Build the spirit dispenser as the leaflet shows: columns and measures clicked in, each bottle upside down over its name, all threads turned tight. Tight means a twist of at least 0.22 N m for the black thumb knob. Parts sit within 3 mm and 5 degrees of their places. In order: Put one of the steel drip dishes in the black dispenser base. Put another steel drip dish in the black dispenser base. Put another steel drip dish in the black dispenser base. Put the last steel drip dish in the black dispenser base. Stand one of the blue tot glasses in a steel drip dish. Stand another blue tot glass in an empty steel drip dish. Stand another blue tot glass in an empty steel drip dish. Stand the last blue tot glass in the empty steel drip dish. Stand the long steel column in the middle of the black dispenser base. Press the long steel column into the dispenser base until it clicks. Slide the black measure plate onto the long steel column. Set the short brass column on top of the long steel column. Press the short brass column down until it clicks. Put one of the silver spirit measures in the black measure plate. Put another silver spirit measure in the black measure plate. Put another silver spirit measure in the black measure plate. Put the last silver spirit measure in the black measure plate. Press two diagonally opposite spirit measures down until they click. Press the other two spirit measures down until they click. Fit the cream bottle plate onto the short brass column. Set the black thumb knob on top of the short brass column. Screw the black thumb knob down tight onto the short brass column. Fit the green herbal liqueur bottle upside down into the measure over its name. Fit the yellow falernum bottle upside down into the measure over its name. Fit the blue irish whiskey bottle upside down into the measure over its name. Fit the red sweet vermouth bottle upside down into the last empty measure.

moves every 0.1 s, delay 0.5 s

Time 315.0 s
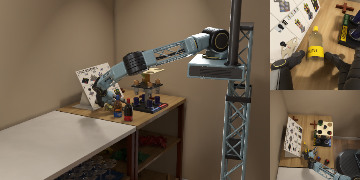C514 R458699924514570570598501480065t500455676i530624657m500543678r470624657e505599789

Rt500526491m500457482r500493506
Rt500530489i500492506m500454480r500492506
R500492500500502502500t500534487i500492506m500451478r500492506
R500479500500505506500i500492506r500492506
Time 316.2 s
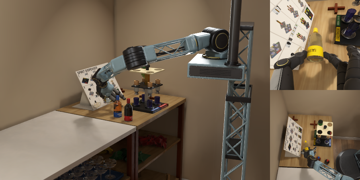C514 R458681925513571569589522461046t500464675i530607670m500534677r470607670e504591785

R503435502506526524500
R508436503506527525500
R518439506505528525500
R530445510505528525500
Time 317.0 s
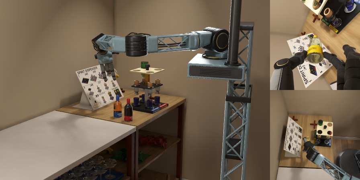C514 R462624926514572568498569427046t500465675i530598675m500534677r470595676e506571777

R548458515505527524500
R548458516505527523500
R545467515506528524500
R540483514506530526500
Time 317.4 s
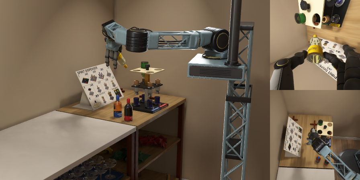C514 R479605932514572568447563443046t500465675i530598675m500534677r470595677e507565776

R529507510506530527500
R515531505506527524500
R505541501505522519500
R501533499504515513500
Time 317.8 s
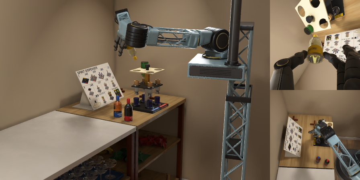C514 R497590938514573567415544470046t500465675i530598675m500534677r470595677e506560778

R501519500502508507500
R501507500500503503500
hold
R500499499
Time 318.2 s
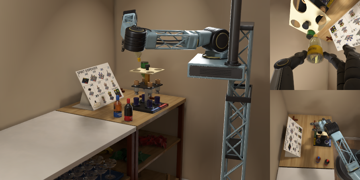C514 R507598941515573567401507515046t500465675i530598675m500534677r470595677e504569781

hold
hold
hold
R500500500494500501500
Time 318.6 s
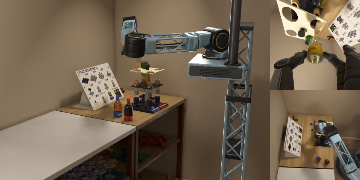C514 R507603941515573567403500522046t500465675i530598675m500534677r470595677e504573781

R500501501487501503500
R501502503480501505500e488458539
R502505503476501506500
R502510501480501505500
R501516500487501503500
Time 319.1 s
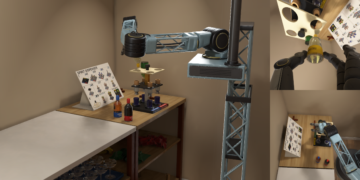C514 R507604941515575565402500522046t500465675i530598675m500534677r470595677e504571782

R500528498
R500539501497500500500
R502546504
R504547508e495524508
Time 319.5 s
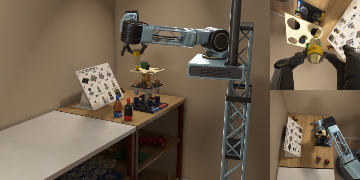C514 R507605941509591541403499523046t500465675i530598675m500535677r470595677e500553797

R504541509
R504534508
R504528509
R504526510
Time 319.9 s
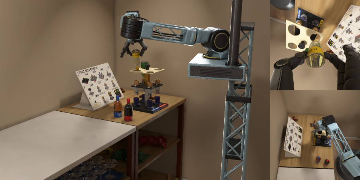C514 R507610938507593537403499523046t500466674i530598675m500536676r470595677e500552799

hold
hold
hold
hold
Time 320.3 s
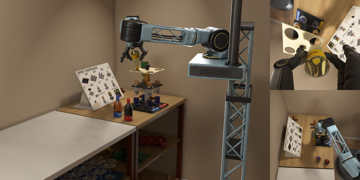C514 R507617938507593537403498523046t500467673i530598675m500536675r470595677e499556798

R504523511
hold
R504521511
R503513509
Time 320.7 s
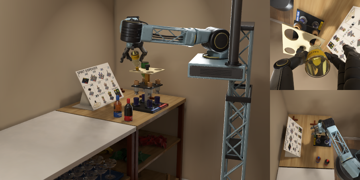C514 R506618938507593537403498523046t500468673i530598675m500537675r470595677e499557798

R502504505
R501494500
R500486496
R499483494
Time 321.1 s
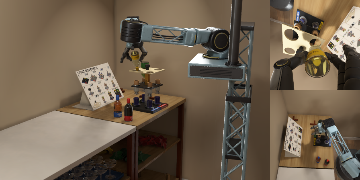C514 R506618937507593536403498523046t500467673i530598675m500537675r470595677e499557798

R498485493500500500500
R498492495
hold
hold
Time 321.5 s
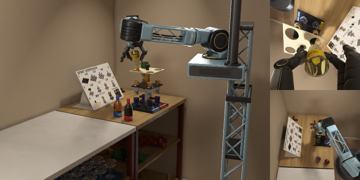C514 R507615938508593536403499524046t500465675i530598675m500535677r470595677e500554797

R501500501
R502500502
hold
R499497500500496498500
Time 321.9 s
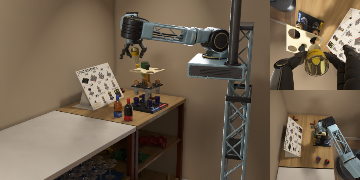C514 R506611935508593535403499523046t500465675i530598675m500535677r470595677e501552795

R497492500500489495500e501500497
R492491501501478490500
R485497502501467485500
R474507503501461482500
R465519505501459480500
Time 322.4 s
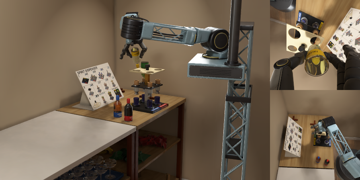C514 R506611936508593535403500523046t500465675i530598675m500535677r470595677e500552795

R459529507502460479500e497523500
R456536508501461479500e496528501
R456539507501462479500
R460539506501461478500
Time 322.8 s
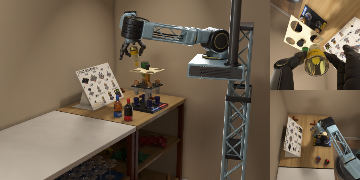C514 R501609936509591540402516487046t500465675i530598675m500535677r470595677e501552793

R466540506500461477500
R471541505500461476500
R475543504500462475500
R479544503500463474500
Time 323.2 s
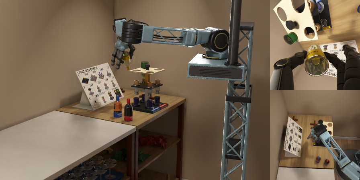C514 R484622940512587547434542438046t500465675i530598675m500535677r470595677e500562794

R483546502500463473500e501531501
R487549502499463473500
R492550501499464472500
R496551500499465471500
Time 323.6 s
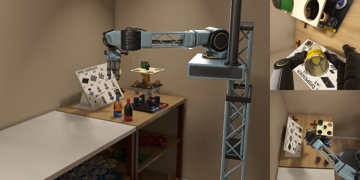C514 R472637942513584553486555418046t500465675i530598675m500535677r470595677e499569796

R499552499499467471500
R500550499499469472500
R501541499500475477500
R501530499500484485500
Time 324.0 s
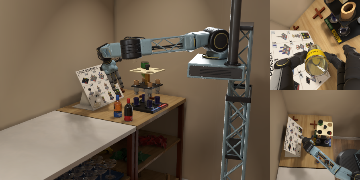C514 R464656944514579560550547427046t500465675i530598675m500535677r470595677e499582797

R500517499499492493500
R500506500
hold
hold
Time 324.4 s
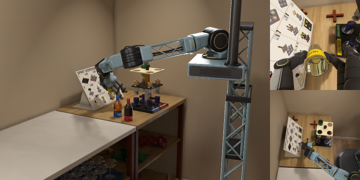C514 R463680944516573567594510467046t500465675i530598675m500535677r470595677e501597798

hold
hold
hold
R501499500
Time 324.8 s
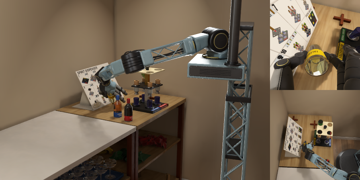C514 R463686944516571568597501477046t500465675i530598675m500535677r470595677e501599799

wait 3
R499503496501500500500
R497508492
R497511489
R497511489
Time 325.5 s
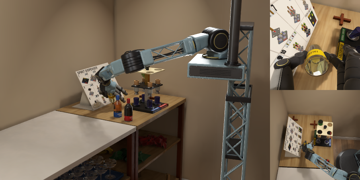C514 R463686944515571568597501477046t500465675i530598675m500535677r470595677e501599799

R498512491
R498513492
R499513493
R499513494
R499512495
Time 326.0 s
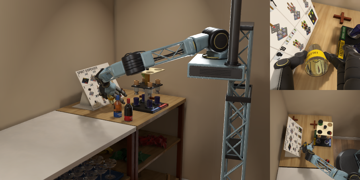C514 R462689941516571569597501477046t500465675i530598675m500535677r470595677e503602797

R499512495
R499510494
R499508494e498496501
R499508496e497494503
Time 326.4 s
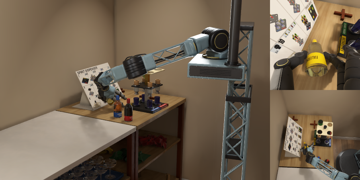C514 R461694937516570570597501477046t500465675i530598675m500535677r470595677e505606795

hold
hold
hold
R501503499t500524493i500499500m500461485
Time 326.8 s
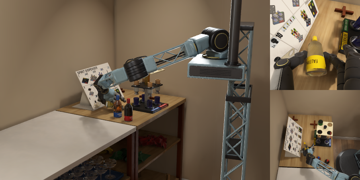C514 R461698934516570570597501477046t500465675i530598675m500535677r470595677e506609794

R501502499t500508498m500486497
Rt500499500i500501500m500500501
Ri500501500
Rm500501500
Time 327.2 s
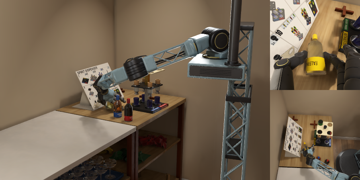C514 R460698934516570570597500477046t500465675i530598675m500535677r470595676e505608794

Rt500500499
R500501500500500502500t500498500m500502499
R500501498t500492500i500509495m500506499r500507497
R499502487500499502500t500490501i500515491m500507500r500514492
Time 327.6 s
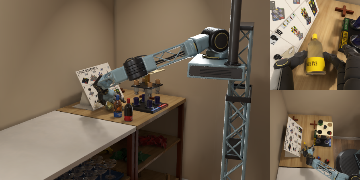C514 R460698934516570569597500478050t500463675i530598675m500537678r470595676e505607794

R497502476500498502500t500492501i500515490m500504500r500527482
R496501474501497501500t500496501i500513491r500526481
R497500479t500499500i500513490r500520484
R498500489500499500500i500511491r500507494
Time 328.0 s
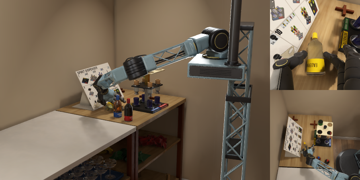C514 R460698934516571569597499478052t500462675i530598675m500538678r470595676e505607794

R499500496r500501500
Rr500498502
hold
R500500501
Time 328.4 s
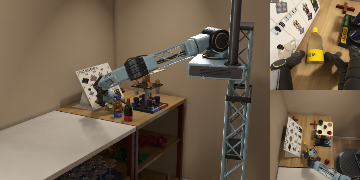C514 R459699926513571569598501481066t500454676i530613666m500543678r470619662e507606788

R501500503r500501498
R502500506500499500500
Rr500504497
Rr500503497
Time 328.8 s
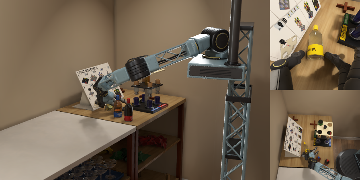C514 R459699923512571570598501481066t500454675i530624657m500543678r470625657e508606785

Rr500504496
Rr500501499
Rt500501500m500499500r500501499
Rt500505500m500495500
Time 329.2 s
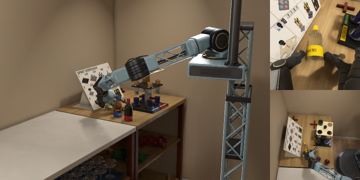C514 R459699924512571570598501482066t500454675i530624657m500543678r470621660e508606786

Rt500508500m500492500
Rt500511500m500489500
Rt500507500m500494500
Rt500507499i500498502m500488498r500497502
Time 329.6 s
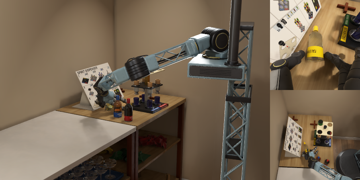C514 R459699925512571570598501482066t500454675i530624657m500543678r470625657e508606786

Rt500518495i500494505m500471490r500494505
Rt500530490i500493506m500454480r500493506
R500498500500500501500t500532489i500492506m500454479r500492506
R500485501499502504500t500534488i500492506m500452479r500492506
R501469501499504509500i500492506m500452478r500492506
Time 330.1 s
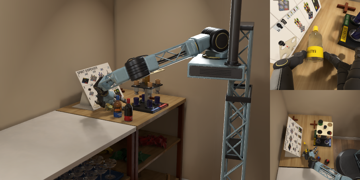C514 R459699925512571570598501482050t500462676i530624657m500536678r470625657e508606786

R501451500498507516500i500492505r500492505e497464485
R501441499498510521500i500492505r500492505e498457483
R501435500497512524500i500492505r500492505e498452486
R501436501496513524500i500492505r500492505e497443492
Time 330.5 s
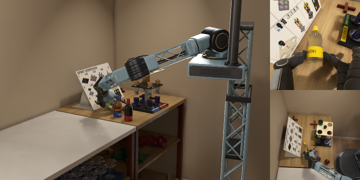C514 R459699925512571570598501482046t500463675i530618663m500533677r470618662e508606786

R502437501495513523500i500492505r500492504
R502437501494513523500i500493503r500492504e500435500
R504438501493513523500e503435503
R507439502492513522500e506436505
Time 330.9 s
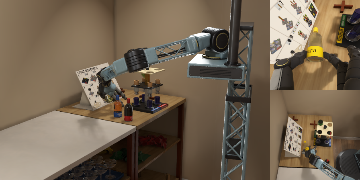C514 R459678925501575567592525471046t500464675i530607670m500534677r470607670e506585780

R512440505491513522500i500498501r500498501e508436509
R518442507489514523500e510438513
R526445509488515523500
R534447512487515523500
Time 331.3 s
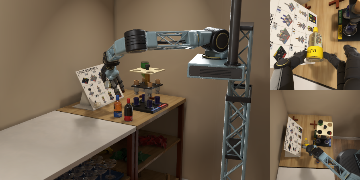C514 R459655925488578562575548454046t500464675i530599675m500534677r470599674e505565779

R542452514485515522500
R548455517484515522500e519439535
R552460519484514520500e520443540
R554463519484513518500e523445545
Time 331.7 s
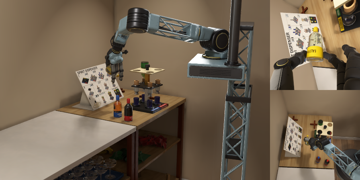C514 R464631926473579555545561434046t500464675i530596676m500534677r470595676e508538783

R554470519482513518500e526447552
R554479519479514519500e527452560
R543494515478514518500
R529508510479513516500
